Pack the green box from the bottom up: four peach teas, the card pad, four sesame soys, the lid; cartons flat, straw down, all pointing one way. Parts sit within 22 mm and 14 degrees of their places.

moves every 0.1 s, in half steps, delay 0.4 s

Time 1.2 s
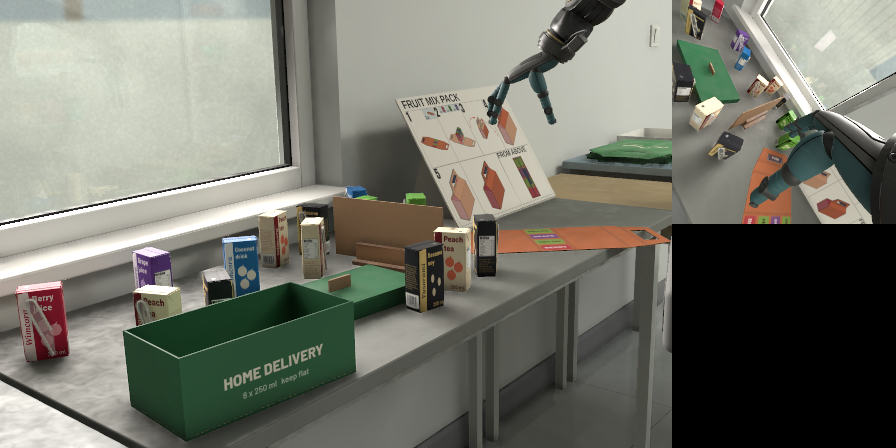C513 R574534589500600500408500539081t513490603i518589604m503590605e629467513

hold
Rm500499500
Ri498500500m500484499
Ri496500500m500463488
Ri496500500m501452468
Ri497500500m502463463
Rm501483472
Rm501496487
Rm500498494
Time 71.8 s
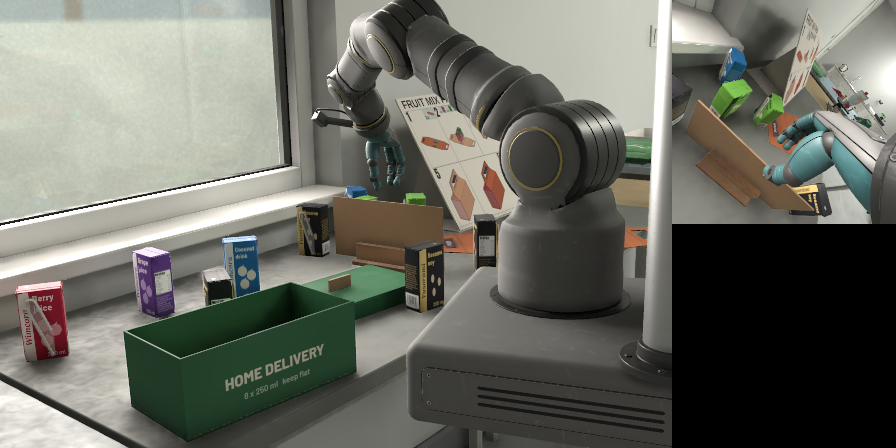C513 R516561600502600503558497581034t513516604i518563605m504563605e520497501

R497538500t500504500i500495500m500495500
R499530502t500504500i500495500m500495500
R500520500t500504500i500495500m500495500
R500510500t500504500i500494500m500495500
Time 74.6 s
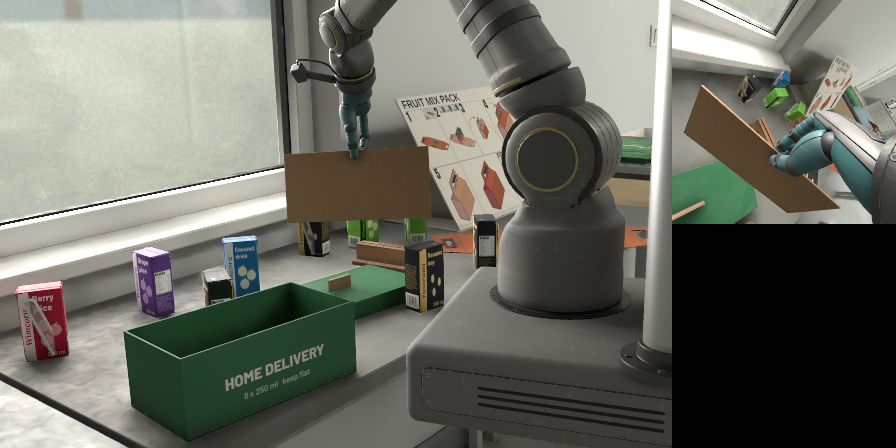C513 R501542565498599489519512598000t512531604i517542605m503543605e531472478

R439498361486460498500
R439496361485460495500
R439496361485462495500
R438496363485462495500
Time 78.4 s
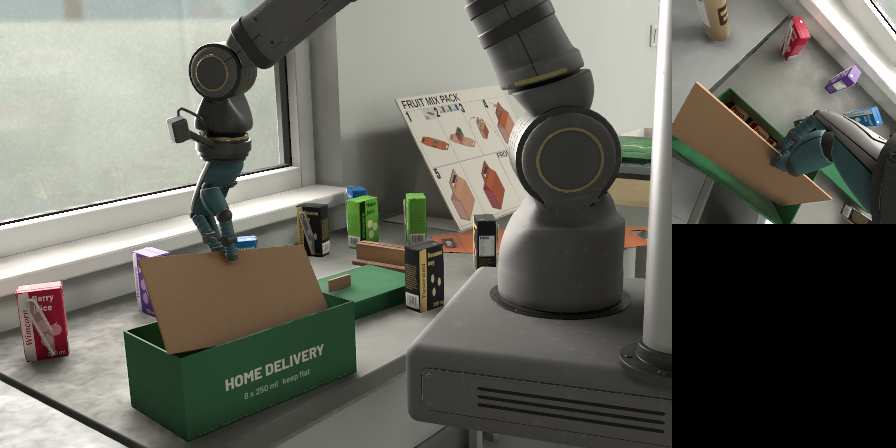C513 R463559476532585459444552564000t511531604i517541605m504543606e531468461

R494526508494500495500
R495518506495500496500
R497510503t503510497m500495497
hold
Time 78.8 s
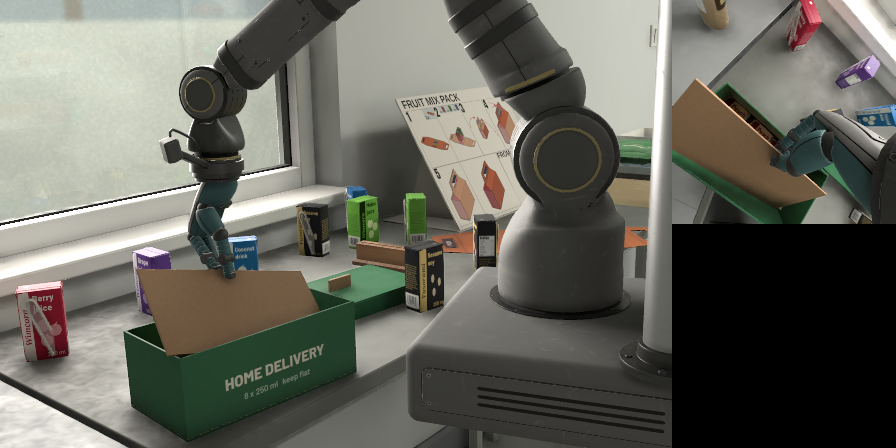C513 R461566478536581454447559561000t511531604i517541605m504544606e525472463

hold
hold
R499498502
R497494503
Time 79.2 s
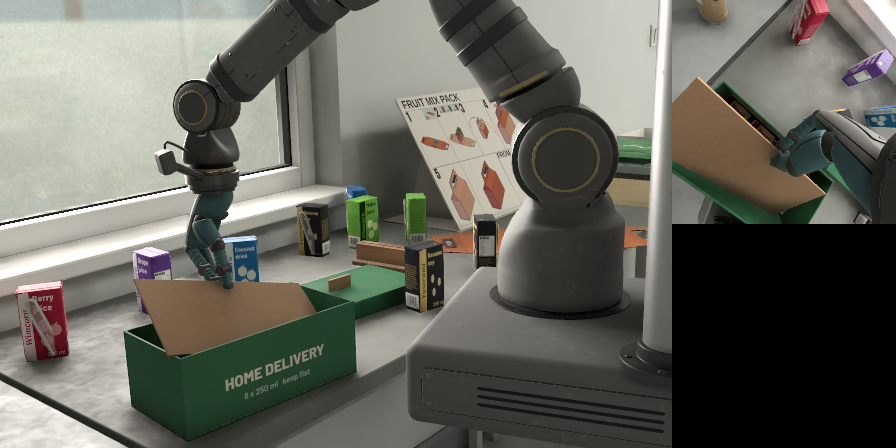C513 R460569478538579452449562560000t511531604i517541605m504544606e521474465

R496486505
R495480506504502501500
R499474504512502502500
R503472503517504501500
R507468501523506501500
R508468499524506502500
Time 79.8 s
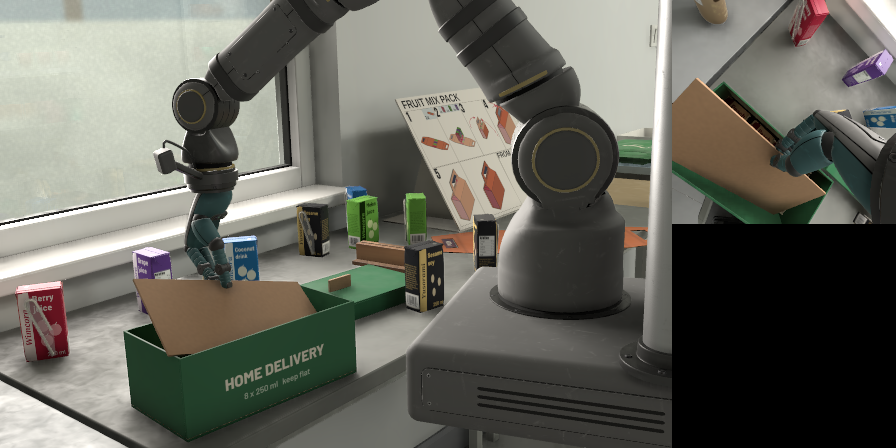C513 R460568478538579452449562560000t511531604i517541605m504544606e521474465

R508468499527506502500
R508470499527506502500
R507472501524506502500
R507476501520506501500
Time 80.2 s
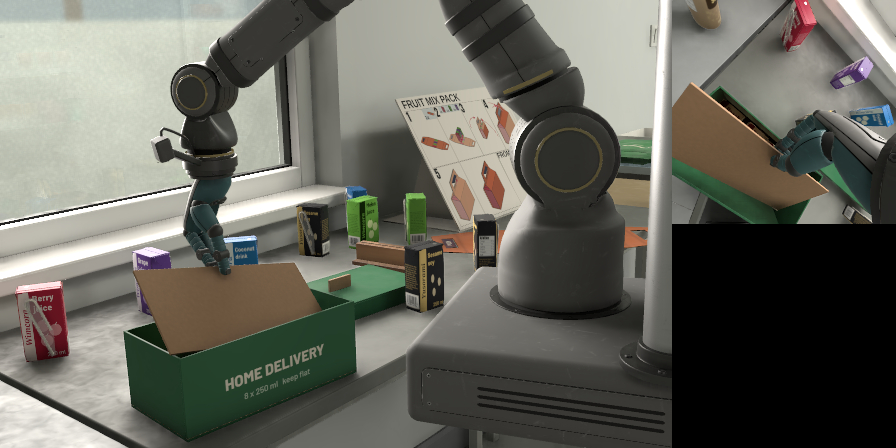C513 R460563479536583458449556566000t511531604i517541605m504544606e524472462

R507482501516504500500
R504488501511502499500
hold
hold
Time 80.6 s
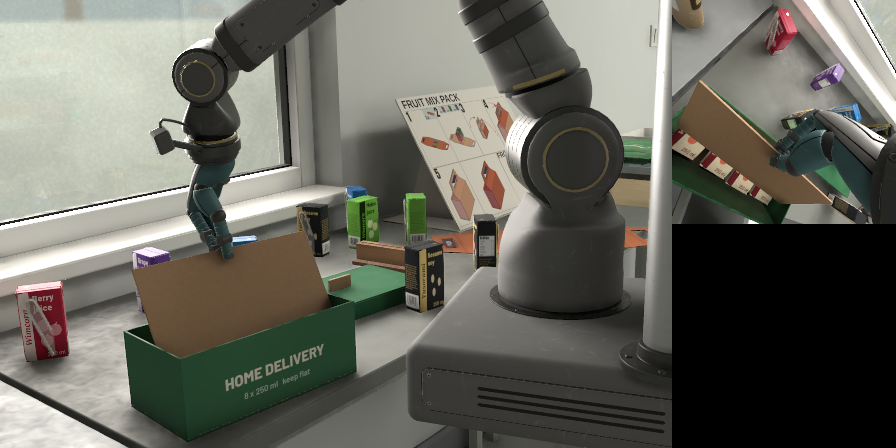C513 R461558479534589470451544576000t512531604i517541605m504543605e529469458

hold
hold
hold
R502500501
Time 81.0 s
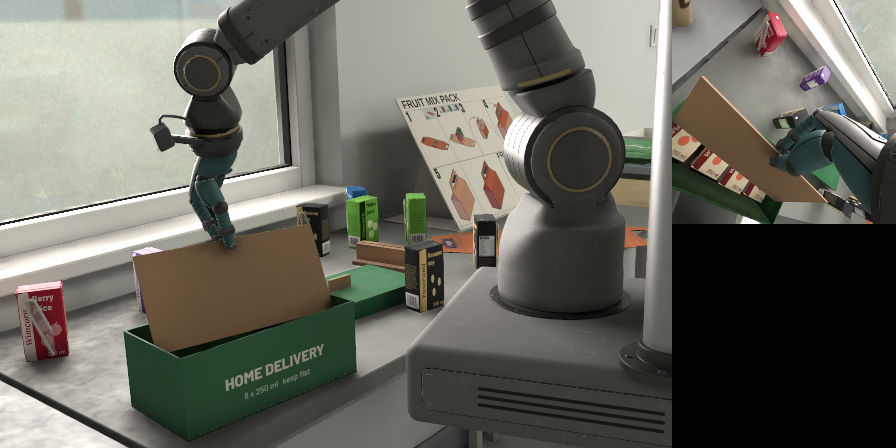C513 R462556480533592477453537580000t512531604i517541605m504543605e531468457

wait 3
R500502503498498499500t503511496i500494498
R499504502497498497500
R497510500492494494500
R495516496488492490500
R495520496485488487500
R493522496485488487500
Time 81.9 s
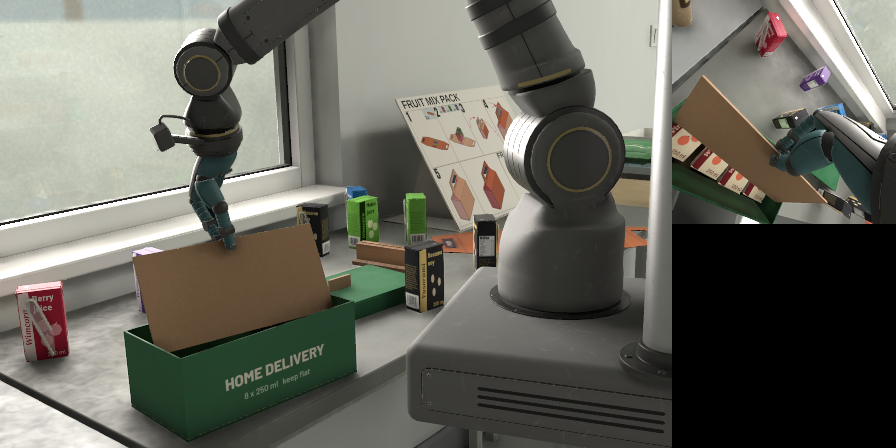C513 R462556480533591477452538579000t513531604i518541605m504543605e531468457

R494524498485488487500
R494524498485488487500
R494528500485492487500
R495532503486496488500
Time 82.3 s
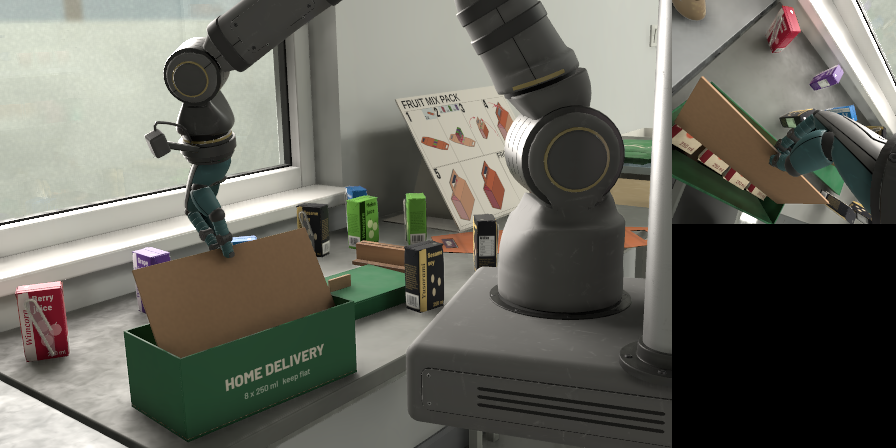C513 R462559479540587472451546574000t513531604i518541605m504543605e527470458

R496534505489500491500
R498532506491500492500
R499524504494500495500
R499516504495500496500
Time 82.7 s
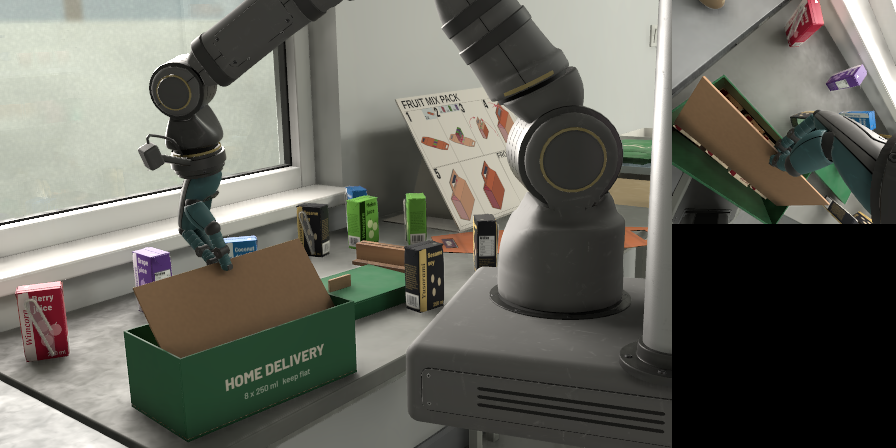C513 R461563478549581467451556566000t513531604i518541605m504543605e521473460

R499508502
hold
hold
hold
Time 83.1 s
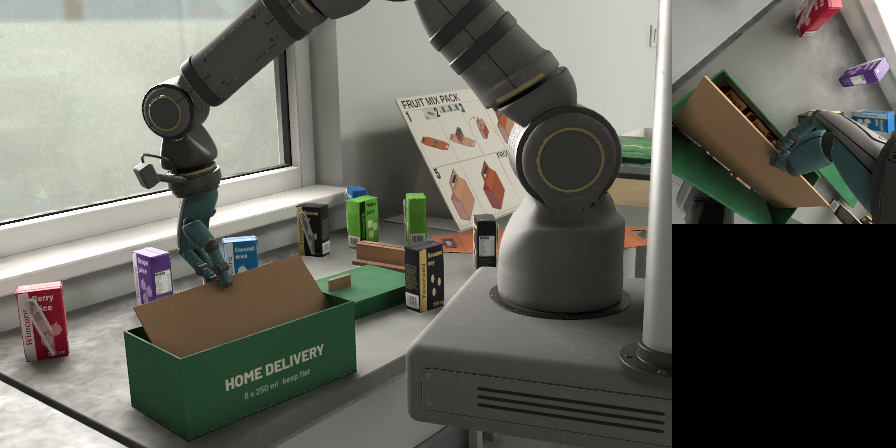C513 R460568478553577463453562563000t513531604i518541605m504543605e516477462

R499502504505500504500t501508497i499496498
R498504506506500508500t500503499i500499499m500499499
R498504506511500512500t500499500i500501500m500501500
R497502503511500512500i500502501m500502500
R499500502514498512500t501499500i500503501m500502500
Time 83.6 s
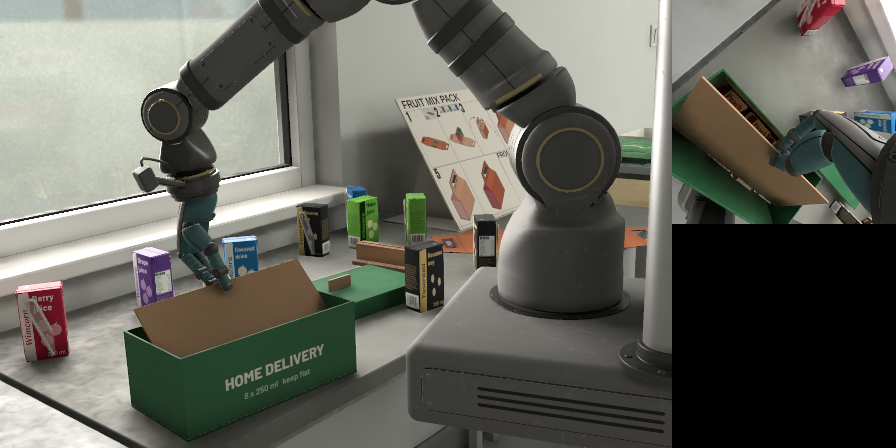C513 R460569478553576463454563563000t513531604i518541605m504543605e515478462

R500500500512500510500t501499500i500504501m500503500
R500498500510500513500t501495500i500508500m500507500
R500500503506500518500t500494500i501514500m500507500
R500500506502498525500t500496500i500512500
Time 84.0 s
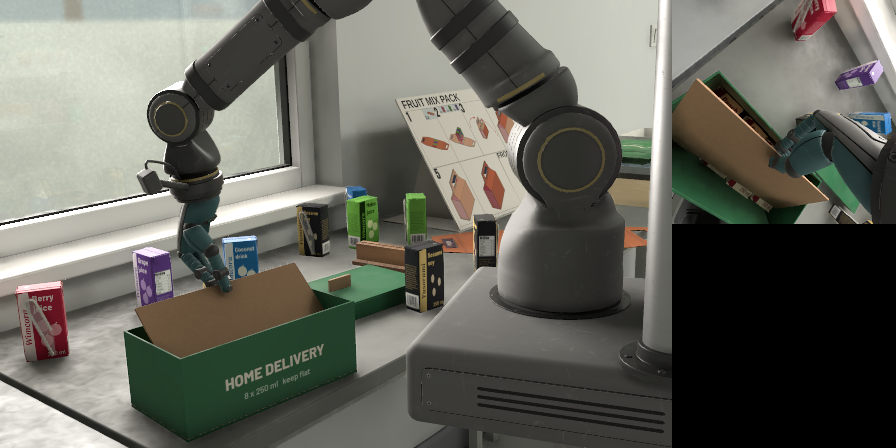C513 R460570479548581467450556566001t512529604i518541605m504544605e517477461

R499500507504496532500t500499500i500506500m500503500
R495500512507496535500t500502500i499500500
R491500513514498533500
R486500517519500530500t500502500
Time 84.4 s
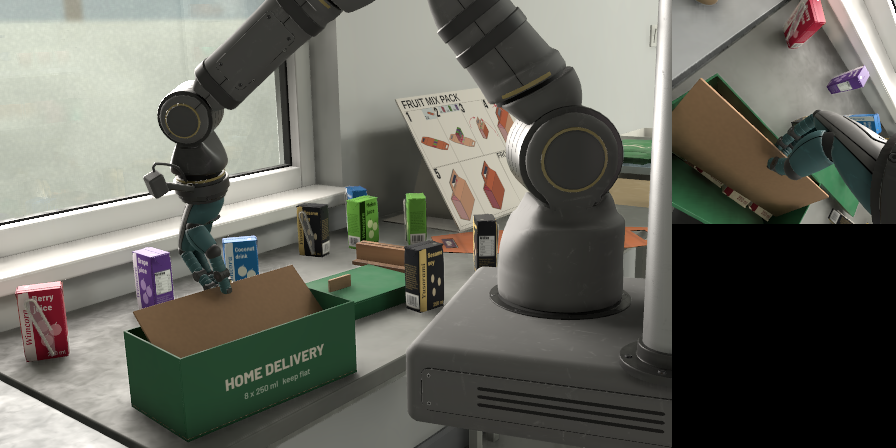C513 R459570479541587472446548569011t513525604i518547606m504550605e520474459

R482498521525500526500
R477498527525500524500
R474498530522500521500
R478500526515500516500
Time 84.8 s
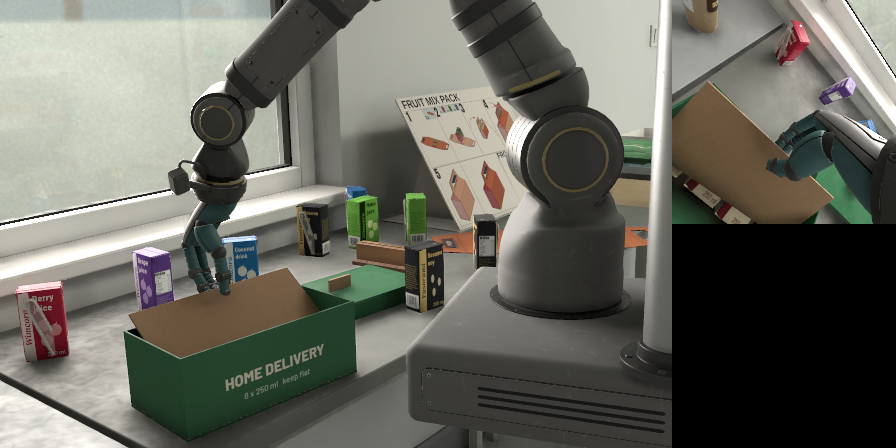C513 R458571481524594476436534569016t513525604i518553606m504553605e526471459

R483500517511500512500
R489500509
hold
hold
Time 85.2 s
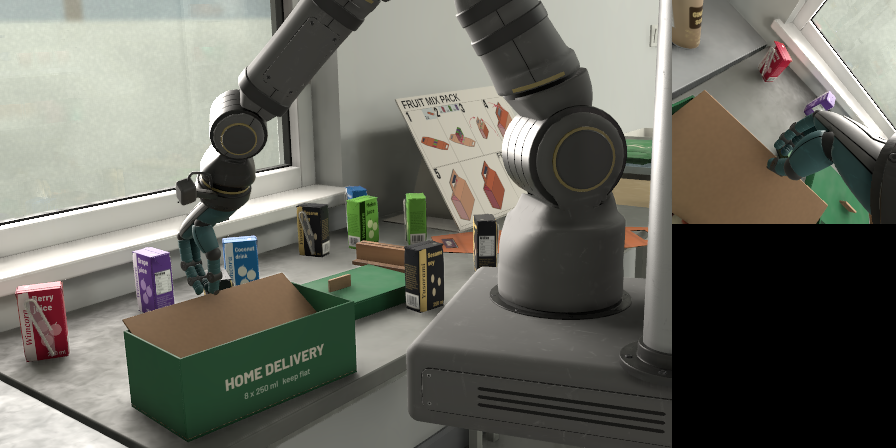C513 R454571486510599490433514573014t513526604i518553606m504553605e527471455

hold
R508498494
R515500489
R517510486
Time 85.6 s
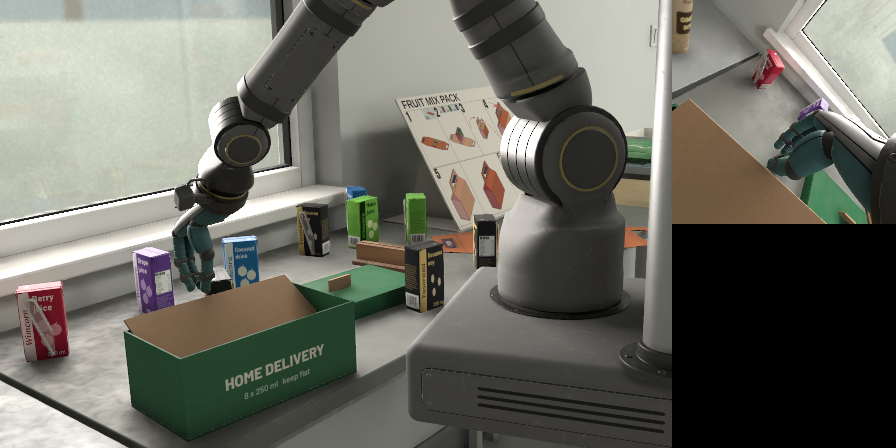C513 R451571488504600495432507573014t513526604i518553606m504553605e525471453

R513524490
R507534495
R501536498
R502544501
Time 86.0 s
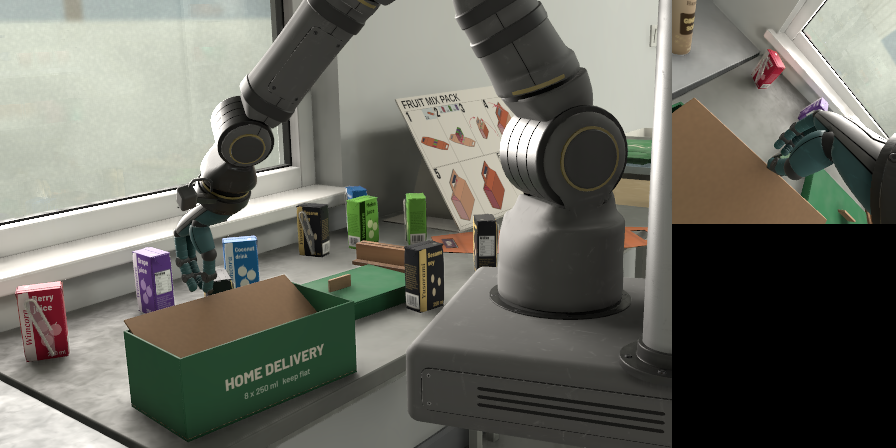C513 R453571487504600495432507573014t513526604i518553606m504553605e526471452

R499554504
R499558507t502506500
R501560508t503510499
R495502503500500500500t505511499i500501500m500501500
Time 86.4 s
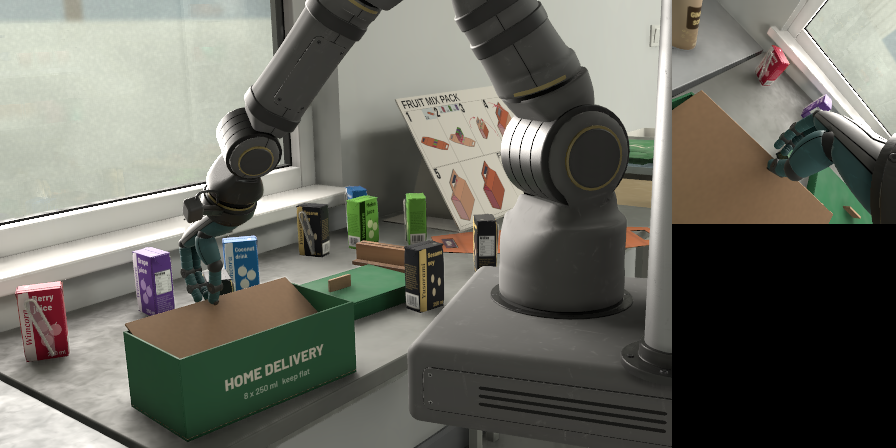C513 R454574485504600494432507573017t512523605i518553606m504553605e525472450

Rt506513499
Rt503508499
Rt502506499
hold
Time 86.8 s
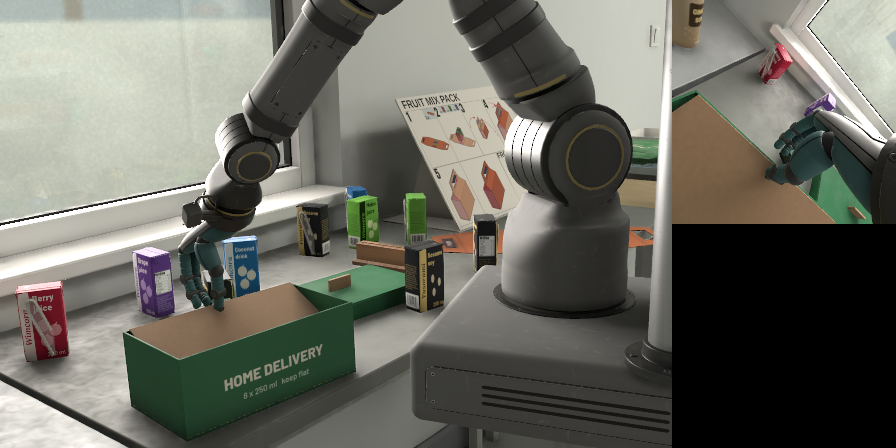C513 R455578485506600493432509573020t511520605i518553606m504553605e523472451

Rt500503499
R502492501t500502499
R504484498
R504464498t499501499
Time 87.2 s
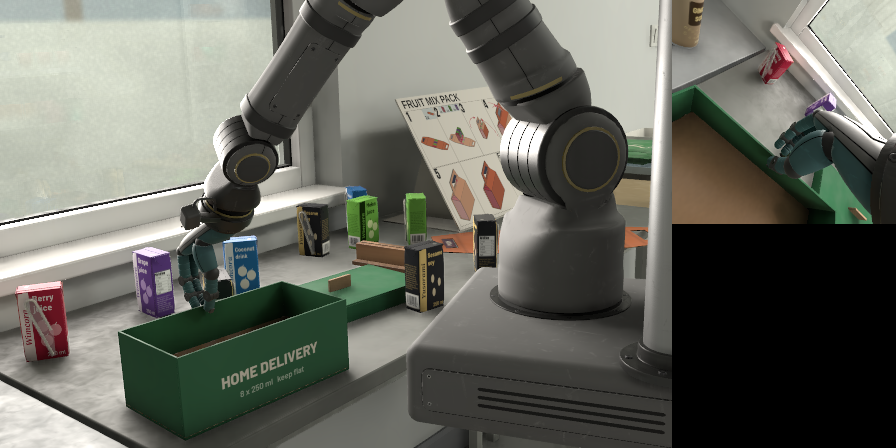C513 R453576485505600493432508573014t514527605i518554606m503554605e523473451

R504452498t499499500
R503454500t499497501
R502468501t499496501
R500484500
